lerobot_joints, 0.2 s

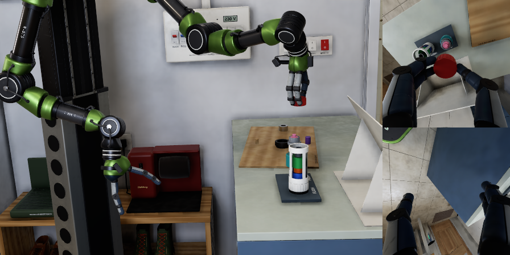R joints -25 -31 103 -17 -74 -21, 296 -146 878, 47 28 -83, 42 76 50, 126, tips 0 -75 146, 12 74 147, -12 74 147. L joints -10 45 57 -41 -108 -89, 706 180 1160, 0 0 -100, -4 100 0, 35, tips 0 26 145, 12 -27 147, -12 -26 146. Torso joints 840. Base. Camera 1343 -1286 1500, -57 78 -26, 82 57 -5
{"right_j1.pos": -25.5, "right_j2.pos": -31.1, "right_j3.pos": 103.0, "right_j4.pos": -17.1, "right_j5.pos": -74.5, "right_j6.pos": -21.2, "right_grip.pos": 100, "right_thumb_x.pos": 0.0, "right_thumb_y.pos": -74.9, "right_thumb_z.pos": 145.6, "right_index_x.pos": 11.5, "right_index_y.pos": 73.7, "right_index_z.pos": 146.7, "right_middle_x.pos": -11.5, "right_middle_y.pos": 73.7, "right_middle_z.pos": 146.7, "left_j1.pos": -10.0, "left_j2.pos": 45.4, "left_j3.pos": 57.3, "left_j4.pos": -41.1, "left_j5.pos": -107.6, "left_j6.pos": -88.7, "left_grip.pos": 28, "left_thumb_x.pos": 0.0, "left_thumb_y.pos": 26.0, "left_thumb_z.pos": 145.2, "left_index_x.pos": 11.5, "left_index_y.pos": -26.7, "left_index_z.pos": 146.7, "left_middle_x.pos": -11.5, "left_middle_y.pos": -26.0, "left_middle_z.pos": 146.3, "t1.pos": 840.1, "forward.pos": 0.0, "left.pos": 0.0, "turn_left.pos": 0.0}

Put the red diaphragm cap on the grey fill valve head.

{"right_j1.pos": -25.5, "right_j2.pos": -31.1, "right_j3.pos": 103.0, "right_j4.pos": -17.1, "right_j5.pos": -74.5, "right_j6.pos": -21.2, "right_grip.pos": 100, "right_thumb_x.pos": 0.0, "right_thumb_y.pos": -74.8, "right_thumb_z.pos": 145.6, "right_index_x.pos": 11.5, "right_index_y.pos": 73.6, "right_index_z.pos": 146.8, "right_middle_x.pos": -11.5, "right_middle_y.pos": 73.6, "right_middle_z.pos": 146.7, "left_j1.pos": -10.2, "left_j2.pos": 43.4, "left_j3.pos": 55.2, "left_j4.pos": -40.3, "left_j5.pos": -104.6, "left_j6.pos": -85.8, "left_grip.pos": 16, "left_thumb_x.pos": 0.0, "left_thumb_y.pos": 16.4, "left_thumb_z.pos": 142.7, "left_index_x.pos": 11.5, "left_index_y.pos": -17.5, "left_index_z.pos": 144.6, "left_middle_x.pos": -11.5, "left_middle_y.pos": -17.9, "left_middle_z.pos": 144.4, "t1.pos": 840.1, "forward.pos": 0.0, "left.pos": 0.0, "turn_left.pos": 0.0}
